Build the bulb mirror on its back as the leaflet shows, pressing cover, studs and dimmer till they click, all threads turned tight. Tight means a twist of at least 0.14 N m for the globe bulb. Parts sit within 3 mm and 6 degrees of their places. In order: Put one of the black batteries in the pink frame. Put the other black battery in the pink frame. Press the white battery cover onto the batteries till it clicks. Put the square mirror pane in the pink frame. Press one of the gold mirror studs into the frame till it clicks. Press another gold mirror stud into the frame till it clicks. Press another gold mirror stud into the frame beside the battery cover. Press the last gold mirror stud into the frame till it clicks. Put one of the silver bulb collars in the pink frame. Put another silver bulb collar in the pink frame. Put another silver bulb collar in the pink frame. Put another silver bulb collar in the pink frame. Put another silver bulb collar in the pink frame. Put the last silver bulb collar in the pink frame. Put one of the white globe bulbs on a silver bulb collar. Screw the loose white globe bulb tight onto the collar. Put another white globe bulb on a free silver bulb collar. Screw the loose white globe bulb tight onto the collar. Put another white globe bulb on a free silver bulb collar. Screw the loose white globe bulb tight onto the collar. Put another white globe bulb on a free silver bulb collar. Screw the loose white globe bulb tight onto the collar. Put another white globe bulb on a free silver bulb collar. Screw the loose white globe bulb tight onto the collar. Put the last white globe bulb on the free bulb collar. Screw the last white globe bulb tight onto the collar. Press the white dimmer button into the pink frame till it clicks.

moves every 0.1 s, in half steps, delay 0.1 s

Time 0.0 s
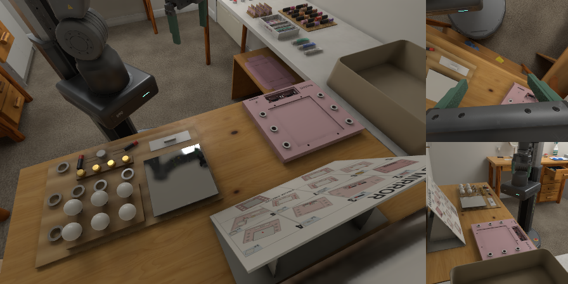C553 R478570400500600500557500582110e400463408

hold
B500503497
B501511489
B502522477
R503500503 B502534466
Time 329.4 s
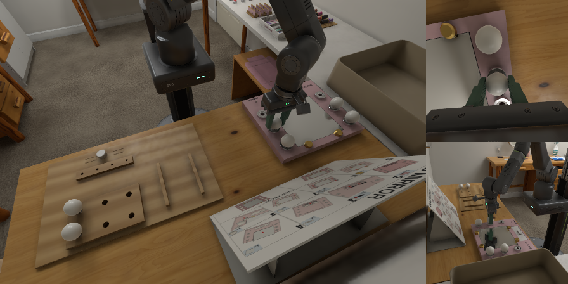C553 R543624359500600500402500480038e512491404

R497498501498618499500
R497498501500618500500
R497498501500618500500
R497498501500618500500
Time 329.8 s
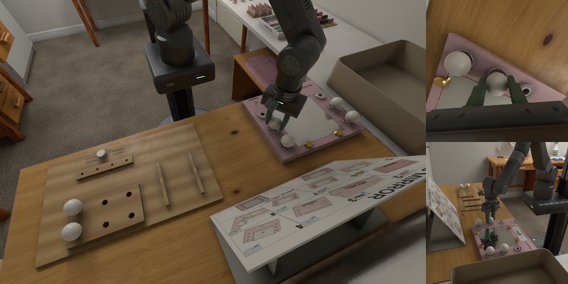C553 R543624359500600500424500565038e512491404

R497498501500618500500
R497498501500618500500
R497498501500616500500
R497498501500618500500
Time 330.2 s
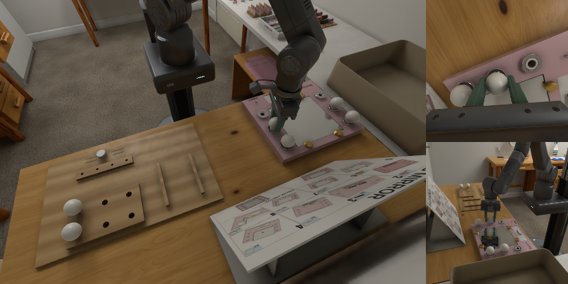C553 R543625358500600500503500600038e512491404

R497498503500618500500
R497498503500618500500
R497498503500618500500
R497498503500618500500
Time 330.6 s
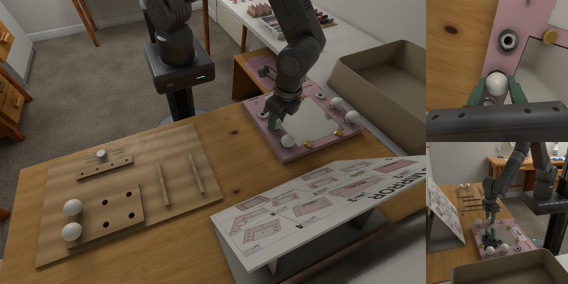C553 R543625358500600500580500560038e512491404

R497498503500618500500
R497498503500618500500
R497498503500618500500
R497498503500618500500
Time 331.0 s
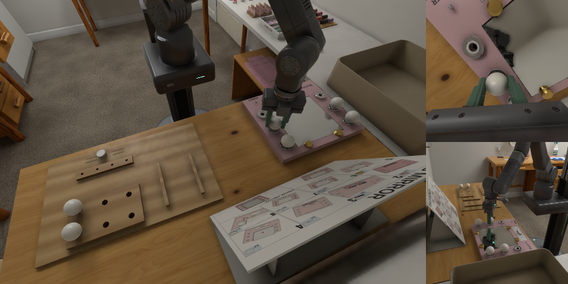C553 R543625358500600500597500474038e512491404

R499498504500618500500
R499498504500618500500
R499498504500618500500
R499498502500616500500
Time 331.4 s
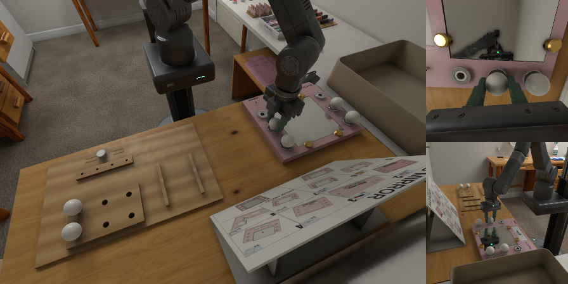C553 R543625358500600500540500408038e513491404

R499498502500616500500
R499498502500610500500
R499498502500568500500
R499498502501524498500
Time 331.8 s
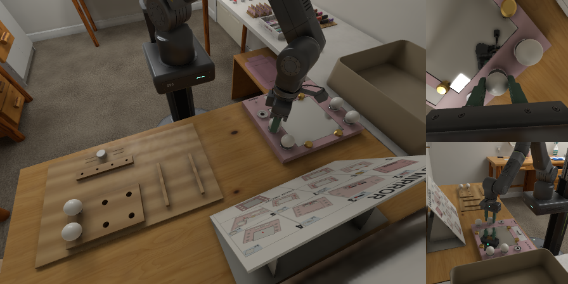C553 R543625359499600500460500408038e513491404

hold
hold
R499498502500500500510
R499498502500500500506
hold
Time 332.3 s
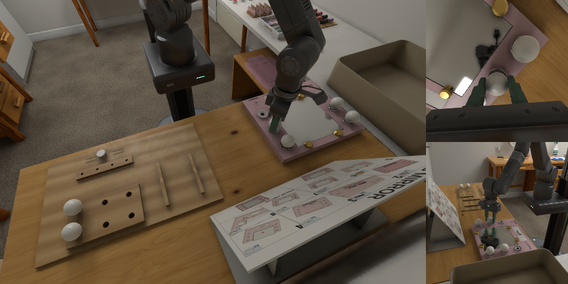C553 R543625359499600500456500410038e513491404

R497498501
R497498501500490500500
R497498501500450500500
R497498501500406500500
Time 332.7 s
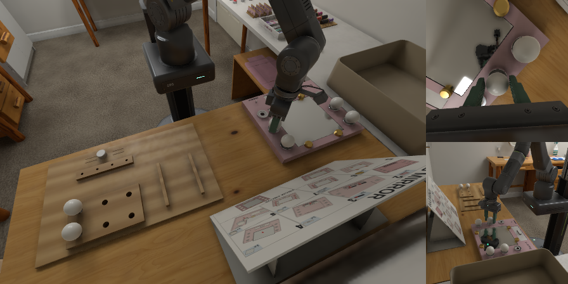C553 R543625359499600500459500409044e513491404

R497498501500386500500
R497498501500382500500
R498498499500382500500
R498498499500382500500
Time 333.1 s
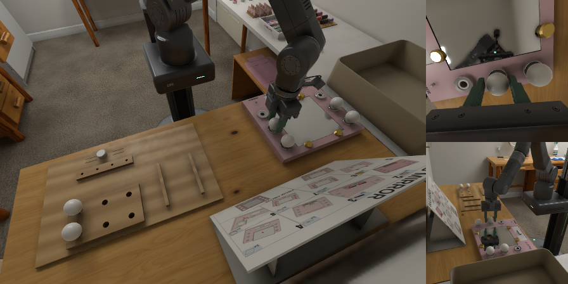C553 R543625359499600500536500407044e513491404

R497500501500382500500
R497500501500382500500
R499498502500382500500
R499498502502384501500
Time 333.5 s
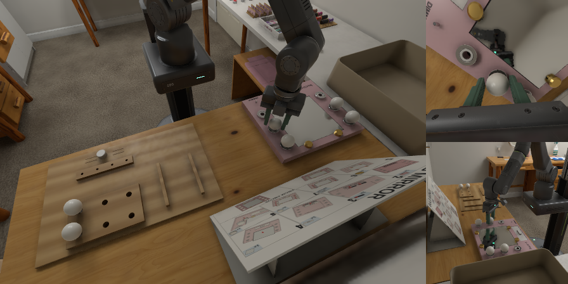C553 R543625359500600499596500470044e513491404

R497498501502384501500
R498498499500382500500
R497498501500382500500
R497498501500382500500
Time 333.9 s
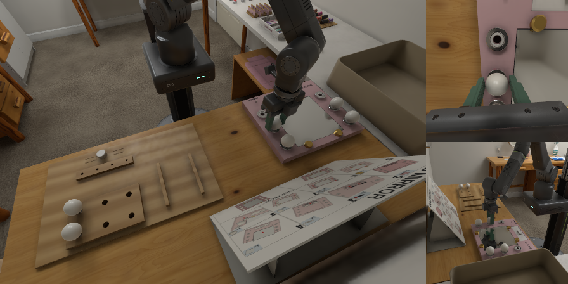C553 R543625359500600500583500556044e513491404

R497498501500382500500
R497498501500382500500
R499498502500382500500
R499498502500382500500
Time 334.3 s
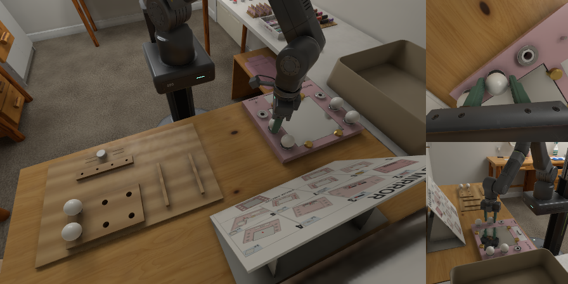C553 R543625359500600500507500600044e513491404

R497500501500382500500
R497500501500382500500
R497498501500382500500
R497498501500382500500
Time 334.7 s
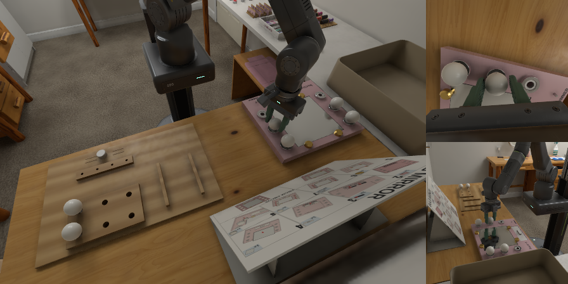C553 R543625359500600500426500568044e513491404

R498498499500384500500
R498498499500384500500
R497498501501382498500
R497498501501390498494
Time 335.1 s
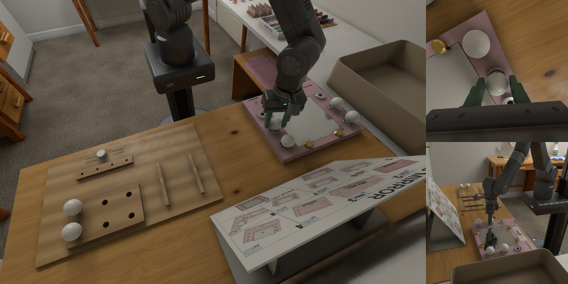C553 R543625359499600500401499485044e513491404

R497498501500432500500
R497498501500476500500
R497498501500496500494
hold
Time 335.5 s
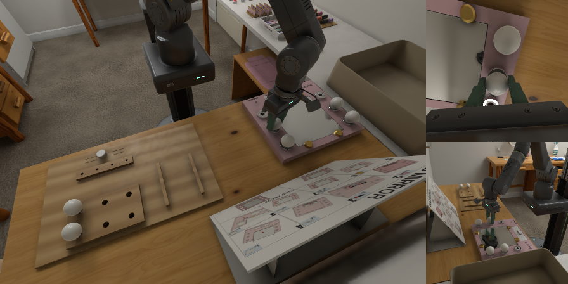C553 R543625359500600500423500436039e513491404

R499498502500502500494
R497498501500510500500
R497500501500550500500
R497500501500594500500
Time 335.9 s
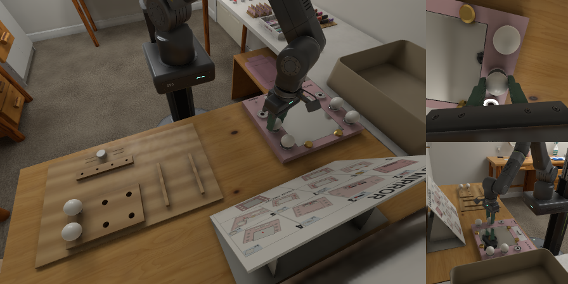C553 R543625359500600500421500439038e513491404

R497500501500614500500
R497500501500618500500
R497500501500618500500
R497498501500618500500
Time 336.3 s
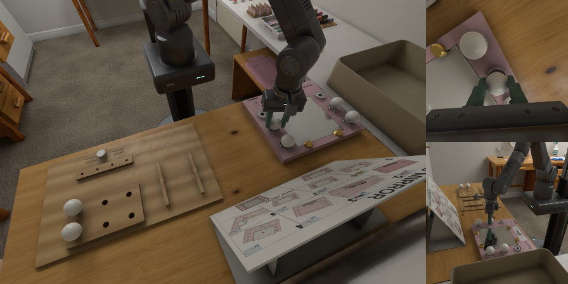C553 R543625359500600500401500514038e513491404

R497498501500618500500
R497498501500618500500
R497498501500618500500
R497498501500618500500
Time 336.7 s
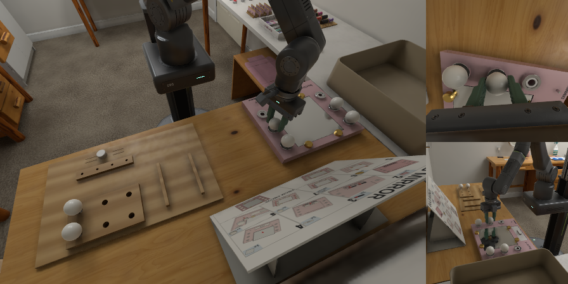C553 R543625359500600500449500586038e513491404

R497498501500616500500
R497498503500616500500
R497498503500618500500
R497498503500618500500
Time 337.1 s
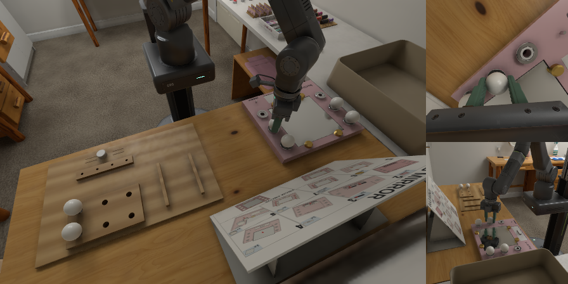C553 R543625358500600500535500594038e513491404

R497498503500618500500
R497498503500618500500
R497498503500618500500
R497498503500618500500
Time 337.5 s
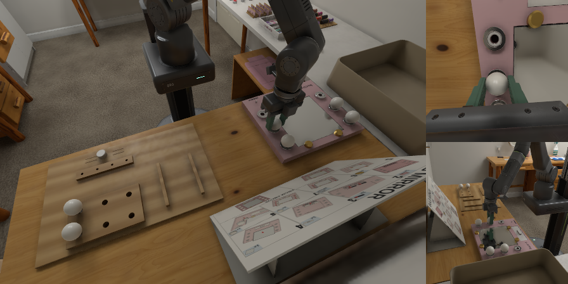C553 R543625358500600500595500530038e513491404

R497498503500618500500
R497498503500618500500
R499498504500618500500
R499498504500618500500
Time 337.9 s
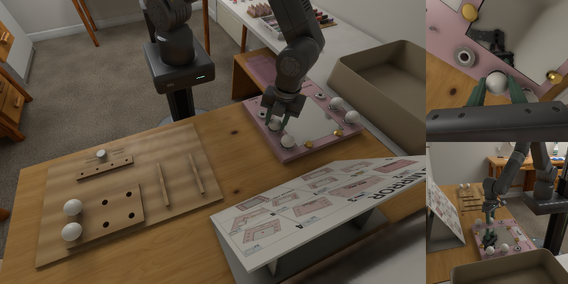C553 R543625358500600499583500444038e513491404

R499498504501618498500
R499498502501618498500
R499498502500618500500
R499498502500610500500
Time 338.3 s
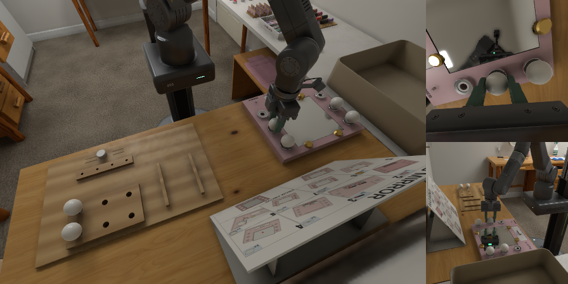C553 R543625358500600500508500400038e513491403

R499498502500568500500
hold
hold
R499498502500500500500
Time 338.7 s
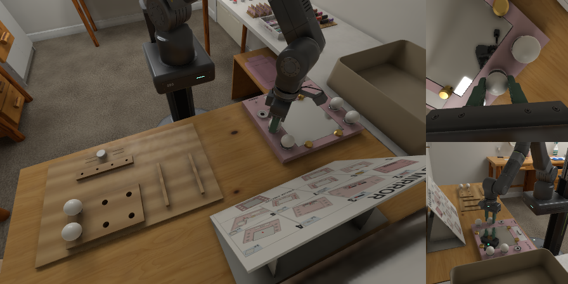C553 R543625359499600500456500410038e513491403

hold
R499498502500500500510
R499498502500500500506
hold
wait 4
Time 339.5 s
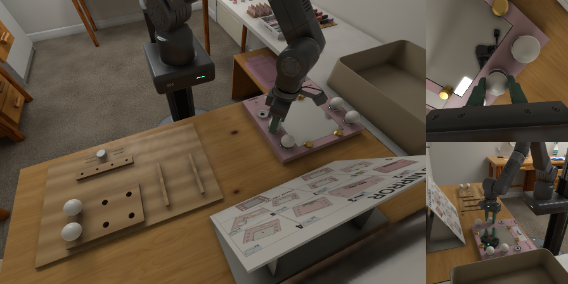C553 R543625359499600500456500410040e513491403

hold
R497498501501492498500
R497498501501452498500
R497498501500408500500
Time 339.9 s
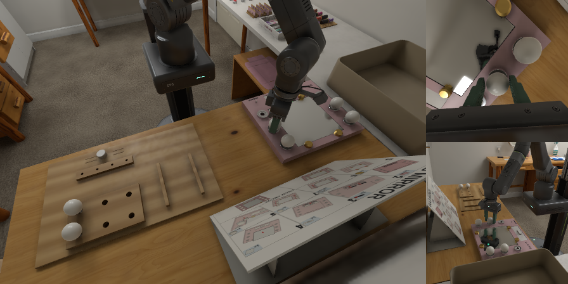C553 R543625359500600500463500407044e513491403

R497498501498388499500
R497498501500386500500
R498498499500386500500
R498500499500386500500
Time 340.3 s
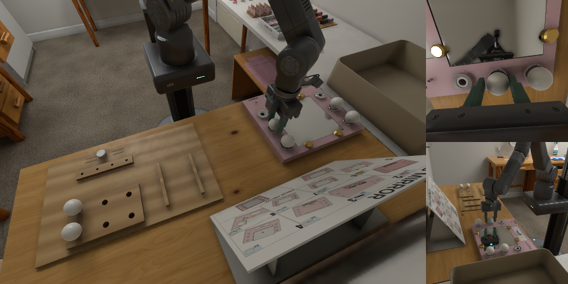C553 R543625359500600500544500410044e513491404

R497498501500386500500
R497498501500394500494
R497498501500434500500
hold
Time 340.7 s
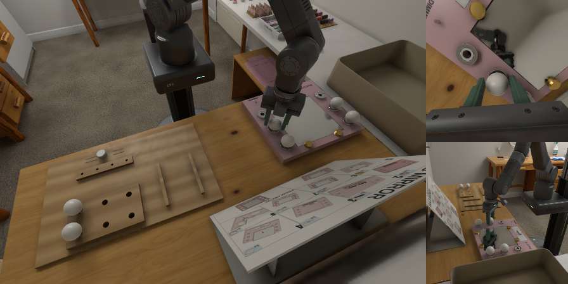C553 R543625359500600500595500469044e513491404

R497498501500496500494
hold
R497498501500500500494
R497498501500508500500
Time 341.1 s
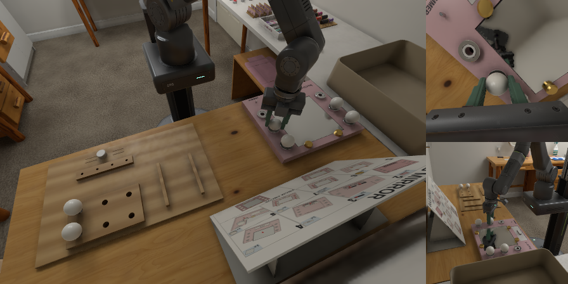C553 R543625359500600500596500473038e513491404

R497498501500550500500
R497498501500592500500
R497498501500610500500
R497498501500614500500
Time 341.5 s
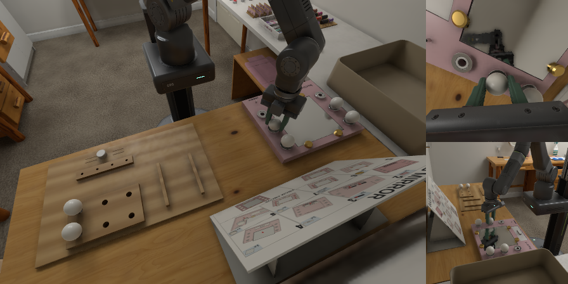C553 R543625359500600500574500432038e513491404

R497498501500614500500
R497498501500614500500
R497498501500616500500
R497498501500608500500
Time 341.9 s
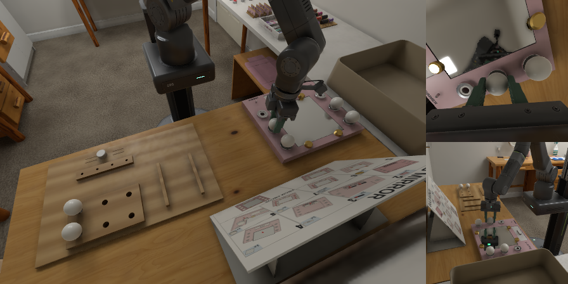C553 R543625358500600500496500400038e513491403

R497498501500568500504
hold
hold
R497498501498506499504
